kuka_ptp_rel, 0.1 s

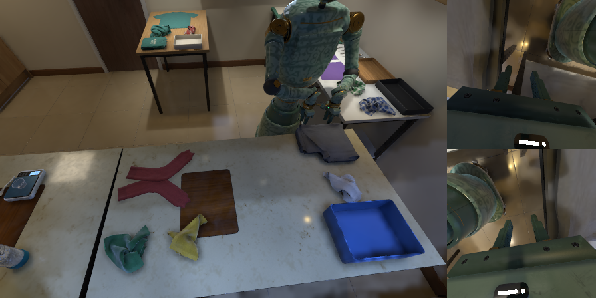R joints 62 23 -104 105 71 -89 39, 335 -68 24, 10 -1 -99, 98 -16 10, 39. L joints 24 19 -52 102 60 -115 -8, 369 90 25, 10 -2 -99, -98 17 -11, 40. Torso joints 370. Base. Camera 1134 -833 981, -59 15 -79, 26 97 -1

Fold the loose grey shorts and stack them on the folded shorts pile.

R: PTP_REL {A1 0.12, A2 0.01, A3 0.14, A4 -0.32, A5 0.18, A6 0.18, A7 -0.44}
L: PTP_REL {A1 0.30, A2 -0.17, A3 0.04, A4 -0.51, A5 0.02, A6 0.21, A7 -0.29}
